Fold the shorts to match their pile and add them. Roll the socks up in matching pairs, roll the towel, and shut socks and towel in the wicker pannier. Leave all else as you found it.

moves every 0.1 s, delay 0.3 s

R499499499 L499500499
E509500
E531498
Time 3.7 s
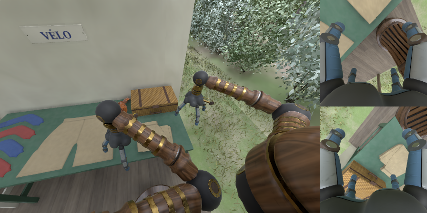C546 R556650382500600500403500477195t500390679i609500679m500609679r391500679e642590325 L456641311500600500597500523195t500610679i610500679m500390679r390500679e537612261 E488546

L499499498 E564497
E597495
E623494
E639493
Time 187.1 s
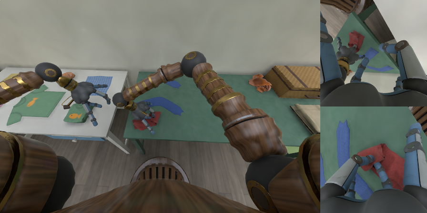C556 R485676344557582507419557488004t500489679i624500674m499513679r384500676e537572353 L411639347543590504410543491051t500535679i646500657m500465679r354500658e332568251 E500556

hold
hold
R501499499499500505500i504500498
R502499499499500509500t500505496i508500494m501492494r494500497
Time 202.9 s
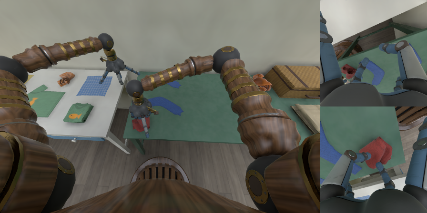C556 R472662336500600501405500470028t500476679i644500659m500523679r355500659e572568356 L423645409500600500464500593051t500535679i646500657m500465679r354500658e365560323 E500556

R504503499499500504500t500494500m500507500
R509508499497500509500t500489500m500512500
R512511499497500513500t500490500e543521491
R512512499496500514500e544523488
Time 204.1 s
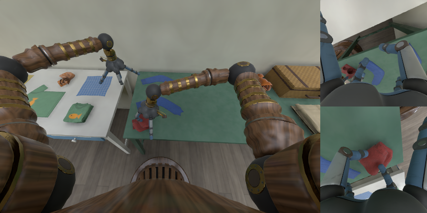C556 R476672336477597493407476471051t500465679i644500659m500535679r355500659e594582350 L423645409500600500464500593051t500535679i646500657m500465679r354500658e365560322 E500556

R501510499
R501504499
hold
Rt500499500
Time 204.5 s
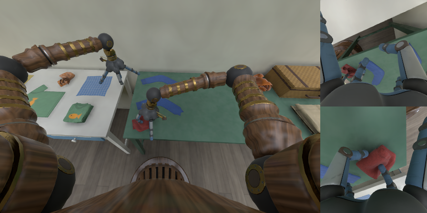C556 R476679336477597493407476471051t500465679i644500659m500535679r355500659e593586350 L423645409500600500464500593051t500535679i646500657m500465679r354500658e365560323 E500556

hold
Rt500504500i502500498m500496500
R501501499500500501500
R501501499499500502500t500504500m500496500
R500501498499500503500t500504500m500496500
R499501498499500503500t500504500m500495500
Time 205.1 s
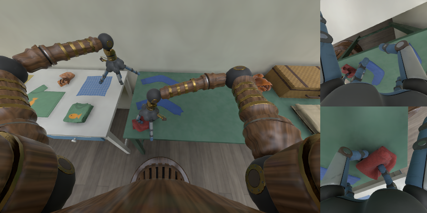C556 R476680336477597493407476471050t500466679i644500659m500535678r355500659e593586349 L423645409500600500464500593051t500535679i646500657m500465679r354500658e365560323 E500556

R498501498499500503500t500504500
R498501499499500504500t500504500m500495500
R499501499499500504500t500504500m501495500
R499501498499500505500t500503501
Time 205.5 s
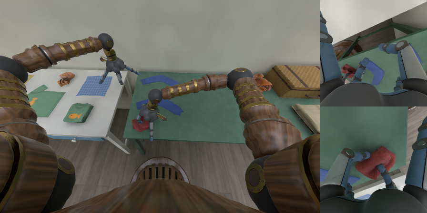C556 R475680336473596492408471472039t500472678i643500660m500531679r355500659e596588348 L423645409500600500464500593051t500535679i646500657m500465679r354500658e365560323 E500556

R499501498499500505500t500504500m500495500
R498501498498500506500t500504500m500495500
R498501498497500507500t500504500m500495500
R499501499497500508500t500504501m500495500
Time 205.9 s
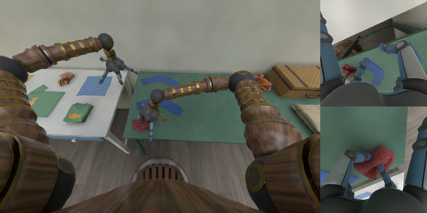C556 R474680336467594490410465472029t500477678i643500660m500526679r355500659e599591346 L423645409500600500464500593051t500535679i646500657m500465679r354500658e365560323 E500556

R499502498498500510500t500504500m500494499
R499502498498500510500t500505500m500493499e517516486
R498502498497500509500t500505500m500493499
R498502498498500507500m500497499
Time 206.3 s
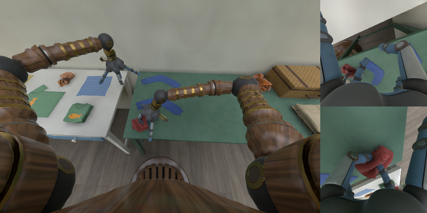C556 R473680335458590486414456473022t500482679i643500660m500523680r355500659e605596343 L423645409500600500464500593051t500535679i646500657m500465679r354500658e365560323 E500556

R498503498t500505500
Rt500501499m500494497
Rt500503498i501500499m500488495r500500499
R500501499t500505496i498500502m500483492r503500503
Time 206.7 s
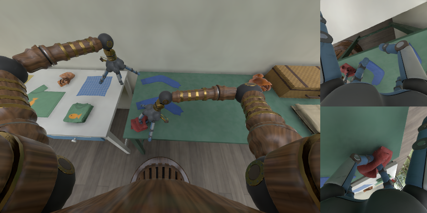C556 R472680335448584484420445475015t500486679i643500660m500521681r355500659e611602338 L423645409500600500464500593051t500535679i646500657m500465679r354500658e364560323 E500556

Rt500508496i493500505m500481491r508500506
Ri491500507r508500506
Ri492500506r508500506
Ri496500503r508500505
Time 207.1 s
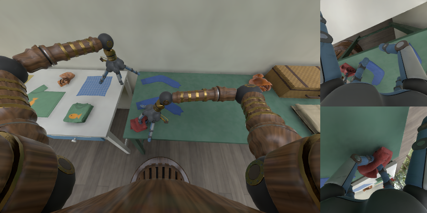C556 R471681335446583483421444475013t500488678i642500661m500521681r358500661e611603337 L423645409500600500464500593051t500535679i646500657m500465679r354500658e365560323 E500556

R501500499500500498500r508500505
R498495498501500493500i499500500r508500505
R495490497503500488500r508500505
R492486497505500485500r508500504e462469527
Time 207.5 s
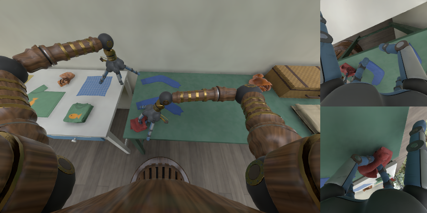C556 R471681335446582483421443475011t500489678i630500670m500520680r366500667e611603337 L423645409500600500464500593051t500535679i646500657m500465679r354500658e365560323 E500556

R493483498505500484500i495500503e459464527
R494480497504500485500i493500504r504500502
R495478497504501485500r504500502
R495475497504501485500r504500502
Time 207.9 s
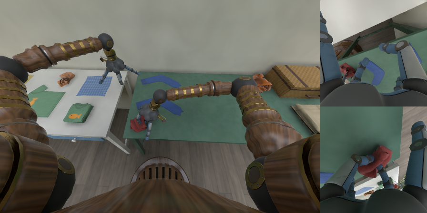C556 R470678334456589486415454474011t500489679i628500671m500519680r376500674e601594345 L423645409500600500464500593051t500535679i646500657m500465679r354500658e364560323 E500556

R495473497504501485500i497500501r503500501
R496473497505500485500
R497474497504500485500i497500501e457468507
R502478497503502489500t500509495i496500501e473473504
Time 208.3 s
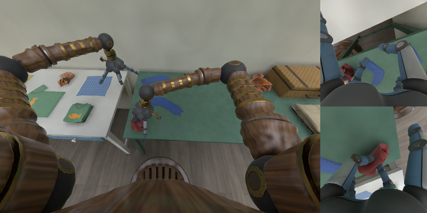C556 R468668333480598493406479472010t500488679i622500675m500518680r383500677e583580353 L423645409500600500464500593051t500535679i646500657m500465679r354500658e365560323 E500556

R509481498502503493500
R520483498501502495500i498500501
R528483498501502496500
R534486498501503497500
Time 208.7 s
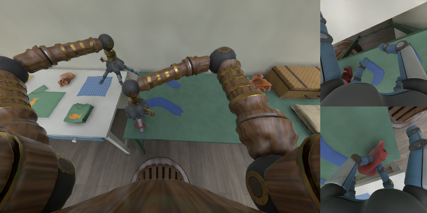C556 R468658333500600500404500473010t500488679i618500676m500517680r384500677e568567356 L423646409500600500464500593051t500535679i646500657m500465679r354500658e365560323 E500556

R536488498500503496500e526487497
R535491498500503496500e524487496
R534495498501503497500e524491495
R533498497500502498500e526496494
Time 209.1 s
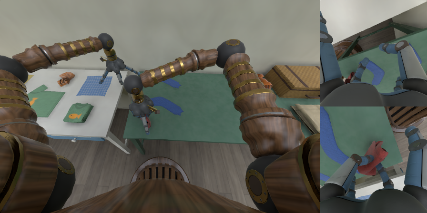C556 R479651333506600502403506477010t500488679i616500677m500517679r384500677e574561355 L423645409500600500464500593051t500535679i646500657m500465679r354500658e365560323 E500556

R531498497500502499500
R531500497
R531500497500502499500
R531500496
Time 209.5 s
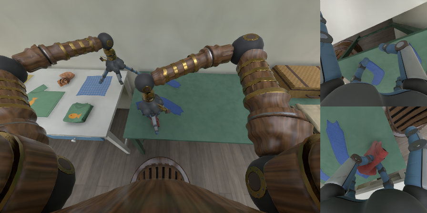C556 R492648332509600502402510481010t500488679i616500677m500517679r384500677e586555353 L423644409500600500464500593051t500535679i646500657m500465679r354500658e365560323 E500556

R531499496499502500500e531495489
R532499496499502500500
R532499496500502500500
R532500495500502499500
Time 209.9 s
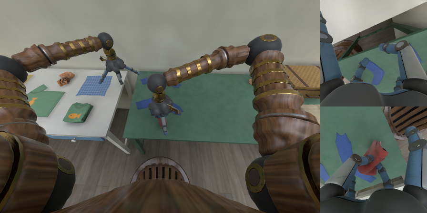C556 R506648332510599502402510483010t500488679i616500677m501517679r384500677e599555350 L423644409500600500464500593051t500535679i646500657m500465679r354500658e365560323 E500556

R532499496
R532500496500502499500
R532500495500502500500e531494480
R533499495500502500500
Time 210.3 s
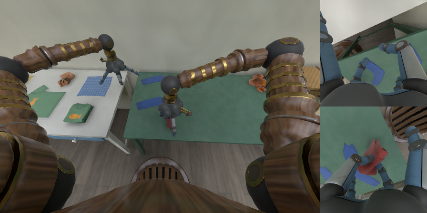C556 R520649330510600501401510486010t500488679i616500677m501517679r384500677e613554344 L423646409500600500464500593051t500535679i646500657m500465679r354500658e364561323 E500556

R533499496
R531499496500502499500
R531499495
R531499495500502500500e527494473
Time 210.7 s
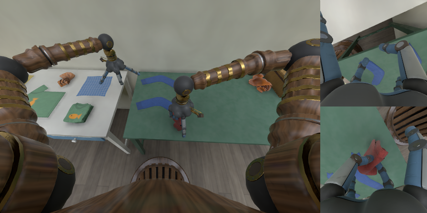C556 R534649329510599501401510489010t500488679i616500677m501517679r384500677e627552335 L423645409500600500464500593051t500535679i646500657m500465679r354500658e364560323 E500556

R531500495500502500500e526493472
R532499495500502499500e527494471
R531499495500502499500e525495471
R530500496500502499500e524494471
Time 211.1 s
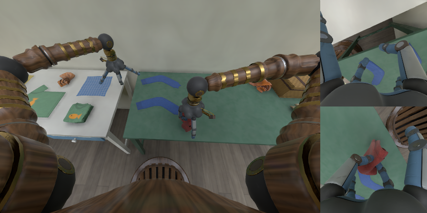C556 R546648328510599501401510491010t500488679i616500677m501517679r384500677e640550324 L423645409500600500464500593051t500535679i646500657m500465679r354500658e364560323 E500556

R530500496500502500500e521494469
R529503496e520496469
R529507496
R529510496500500499500
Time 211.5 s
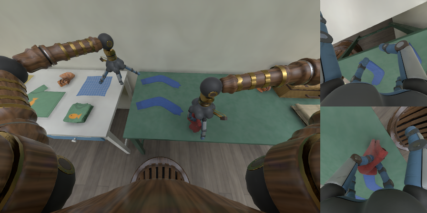C556 R561648327510599500401510494010t500488679i616500677m501517679r384500677e651547311 L423645409500600500464500593051t500535679i646500657m500465679r354500658e364560323 E500556

R527511496
R516507497
R505502498
hold
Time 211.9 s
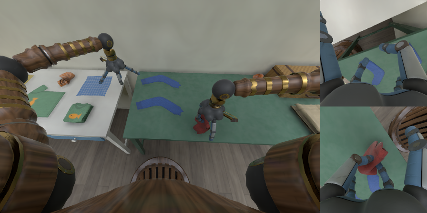C556 R574651326510599500401510495010t500488679i616500677m501517679r384500677e660546297 L423645409500600500464500593051t500535679i646500657m500465679r354500658e364560323 E500556

hold
hold
hold
R499499499
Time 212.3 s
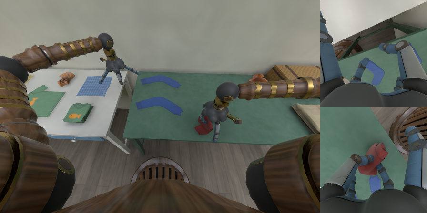C556 R578653325511599500401511495010t500488679i616500677m501517679r384500677e662546293 L423645409500600500464500593051t500535679i646500657m500465679r354500658e364560323 E500556

hold
hold
hold
hold
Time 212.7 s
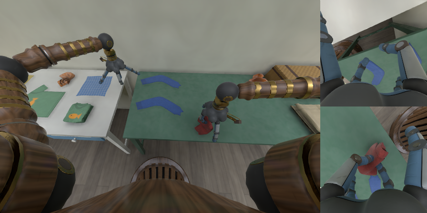C556 R577653325511599500401511495010t500488679i616500677m501517679r384500677e662546293 L423645409500600500464500593051t500535679i646500657m500465679r354500658e364560323 E500556

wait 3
R502505501
R505511503500500501500
R507513504
R507512504
R507511503501500500500
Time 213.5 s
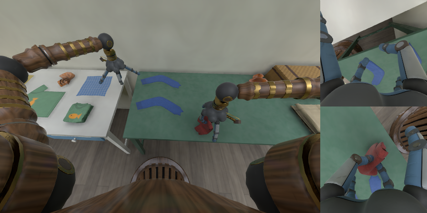C556 R578655326511599500401511495010t500488679i616500677m501517679r384500677e662547293 L423645409500600500464500593051t500535679i646500657m500465679r354500658e364560323 E500556

R508510502
R511509502
R513509501500500499500e501500497
R515508501500500498500
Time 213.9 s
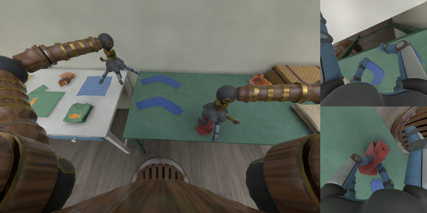C556 R581660327510600500401510495010t500488679i616500677m501517679r384500677e664551291 L423645409500600500464500593051t500535679i646500657m500465679r354500658e364560323 E500556

R515508501501500498500
R514508500501500498500
R513507500500500498500
R510506500500500497500
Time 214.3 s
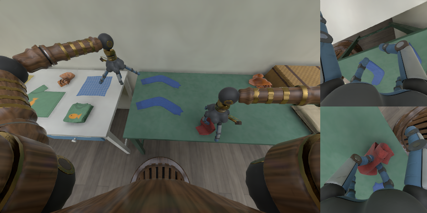C556 R587664329511599500401511495010t500488679i616500677m501517679r384500677e665551289 L423645409500600500464500593051t500535679i646500657m500465679r354500658e364560323 E500556

R505505500501500496500
R499504499501500492500
R494503498500500488500
R490503499500500486500
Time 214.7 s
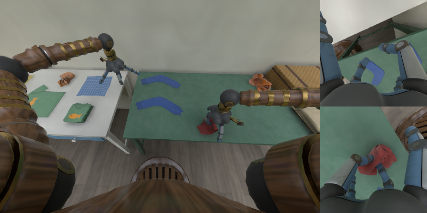C556 R592668329515599501401515495010t500488679i616500677m501517679r384500677e666552287 L423645409500600500464500593051t500535679i646500657m500465679r354500658e364560323 E500556

R488503500500500486500
R488504500501500486500
R489504499501500487500
R488506499500500488500
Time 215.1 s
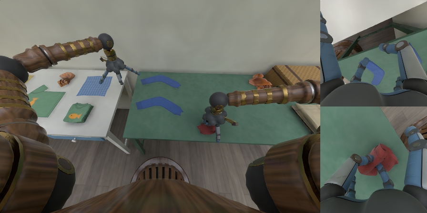C556 R590670329531595502405531495010t500487679i616500677m501517679r384500677e660555300 L423645409500600500464500593051t500535679i646500657m500465679r354500658e364560323 E500556

R487508499500500489500
R486509499500500489500
R486509499500500490500
R491505499501500494500
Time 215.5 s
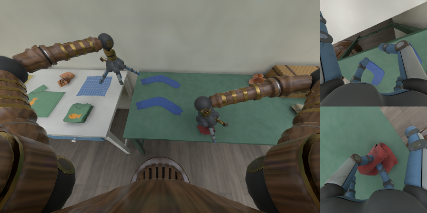C556 R586672329548588503412548496010t500487679i616500677m501517679r384500677e646561319 L423645409500600500464500593051t500535679i646500657m500465679r354500658e364560323 E500556

hold
R501500499500500500500
R501500499
hold
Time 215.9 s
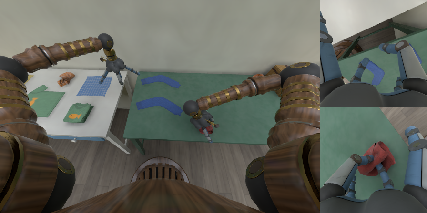C556 R582675329558581503419558496010t500487679i616500677m501517679r384500677e634569331 L423645409500600500464500593051t500535679i646500657m500465679r354500658e365560322 E500556

hold
hold
hold
hold
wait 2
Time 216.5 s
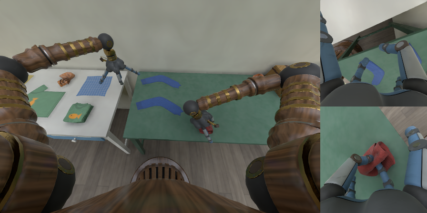C556 R582675329558582503418558496010t500487679i616500677m501517679r384500677e633569331 L423645409500600500464500593051t500535679i646500657m500465679r354500658e364560323 E500556

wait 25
R495499498500499499500
R491498497e487501510
R489498497500498499500e485501511
R489499498499498499500e487505509
R489501497499498499500
R490502496500499498500
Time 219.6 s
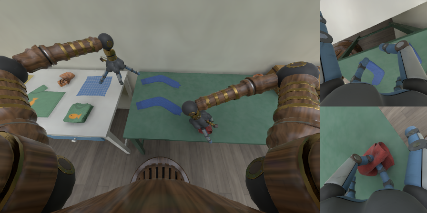C556 R581674329558581504419558495010t500487679i616500677m501517679r384500677e631569333 L423645409500600500464500593051t500535679i646500657m500465679r354500658e364560323 E500556

R490502497501499498500e483502512
R491504497500499499500e481498512
R494503498e487497508
Re496500502
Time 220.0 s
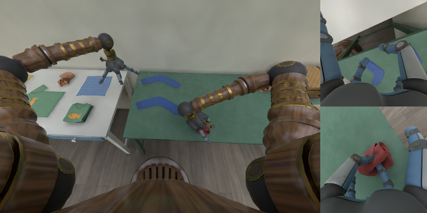C556 R576674328560580505420560493010t500487679i616500677m500517679r384500677e625572337 L423645409500600500464500593051t500535679i646500657m500465679r354500658e364560323 E500556

hold
hold
hold
hold
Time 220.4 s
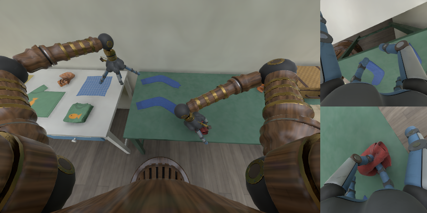C556 R573676327561579505421561492010t500487679i616500677m500517679r384500677e620571340 L423645409500600500464500593051t500535679i646500657m500465679r354500658e365560323 E500556

hold
hold
R501500500
hold
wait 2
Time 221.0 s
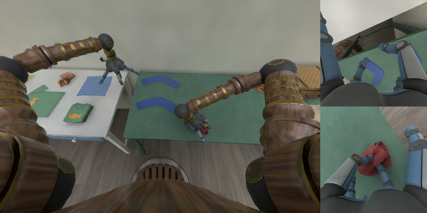C556 R573676327561579505421561492010t500487679i616500677m500517679r384500677e620572340 L423645409500600500464500593051t500535679i646500657m500465679r354500658e364560323 E500556

R502499498501499504500t500509495m500487493
R503498498501499508500t500502496i509500496m500493495r491500496
R502498498500500510500t500492499i517500491m500504498r480500489
R499499498499500510500t500486500i521500487m500510500r477500486
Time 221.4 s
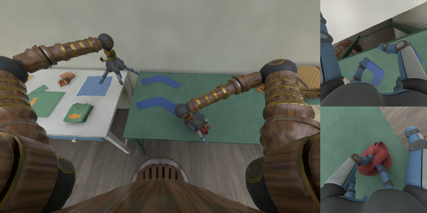C556 R573676327560580505421560492010t500487679i616500677m500517679r384500677e621571340 L423645409500600500464500593051t500535679i646500657m500465679r354500658e364560323 E500556

R498499498499500510500t500487501i516500489m500511501r480500486
R498499499499500510500t500490500i514500489m500509501r487500489
R498499499499500510500t500497500i510500492m500504501
R498499499500500510500m500501500
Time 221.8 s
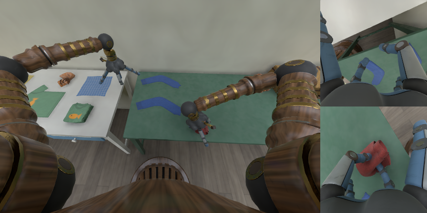C556 R572676327548587505413549491027t500477679i634500667m500523678r364500666e630568334 L423645409500600500464500593051t500535679i646500657m500465679r354500658e364560323 E500556

R499499499500500510500t500502500
R499499499499500511500
R498498499499500511500r499500500
R498498499500500510500
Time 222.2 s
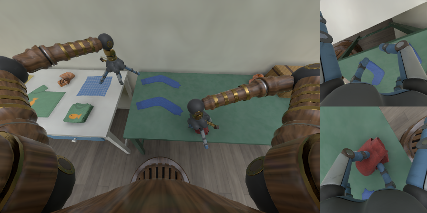C556 R571676327535594504407535490038t500471679i645500658m500528679r355500658e640566326 L423645409500600500464500593051t500535679i646500657m500465679r354500658e364560323 E500556

R498499499500500507500
R497499499500500505500
R496500499
R497500498
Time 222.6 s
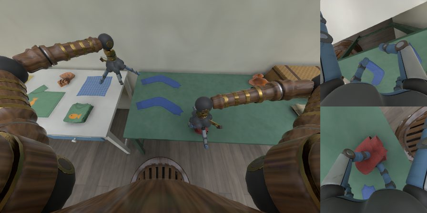C556 R570675327521598503403521490036t500472679i646500658m500528679r353500657e649565316 L423645409500600500464500593051t500535679i646500657m500465679r354500658e364560323 E500556

R498500499
R499500499
hold
hold
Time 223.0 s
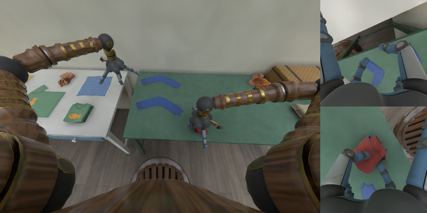C556 R568675327518598503402518490036t500472679i646500658m500528679r354500657e651566314 L423645409500600500464500593051t500535679i646500657m500465679r354500658e364560323 E500556

R500489499499500504500
R500479499498501508500
R500475499499501509500e517480475
R501476499499500508500
R501476500499500508500
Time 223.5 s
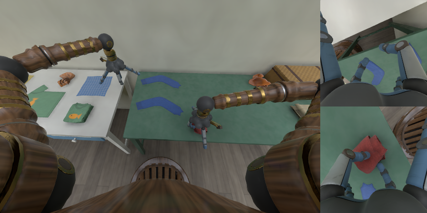C556 R568674326516599502402516490036t500472679i646500658m500528679r354500657e652565312 L423645409500600500464500593051t500535679i646500657m500465679r354500658e364560323 E500556

R501477500499500507500
R500486499500500504500
R500495499
hold
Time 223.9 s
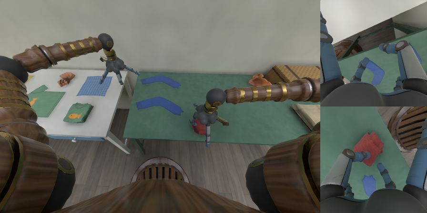C556 R568663327504600500401504490036t500472679i646500658m500528679r354500657e659556301 L423645409500600500464500593051t500535679i646500657m500465679r354500658e364560323 E500556

hold
hold
hold
R498498520500495500500 L503499504t500495500m500506500
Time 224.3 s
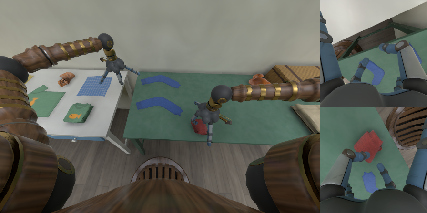C556 R568659327500600500400500490036t500472679i646500658m500528679r354500657e661554297 L423645409500600500464500593051t500535679i646500657m500465679r354500658e364560323 E500556

R495497541500491500500 L505500510
R494497550500490500500e484498527 L507503514t500495500m500506500
R493498549500490501500e483498526 L508505513t500498499m500503498
R493497548501489501500e483499525 L509504512t500495498i498500502m500508497r503500503
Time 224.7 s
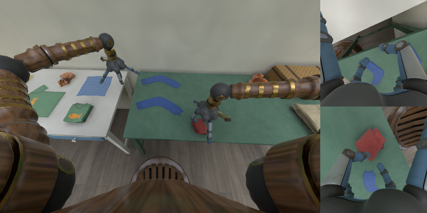C556 R567659330500600500401500488036t500472679i646500658m500528679r354500657e660554299 L423645410500600500464500593049t500534679i646500657m500466679r354500658e365560324 E500556

R492497546501489500500e482502526 L510503512t500499500i499500500m500503499r500501500
R491498545501490500500e480505527 L511505512t500496499i498500501m500506498r502500502
R491499545501490500500e478506527 L512507513t500494497i495500504m500509496r505500504
R491499546501490500500e478506526 L512507514t500501501i505500496m500497502r498500498
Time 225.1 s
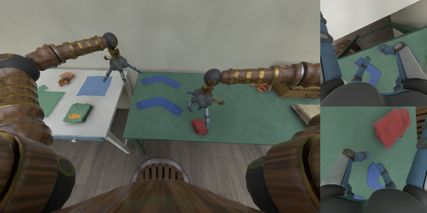C556 R563658354499600499405499470036t500472679i646500658m500528679r354500657e653553309 L427647416500600500464500593034t500527678i645500658m500474677r355500658e370562328 E500556

R490499545501490500500e478509525 L513508514t500503502i509500492m500494503r497500497
R489498545502490500500e476507525 L513508514i509500492
R489499544502490500500e474508525 L514509514i504500496
R488500543501489500500e474510524 L515509514
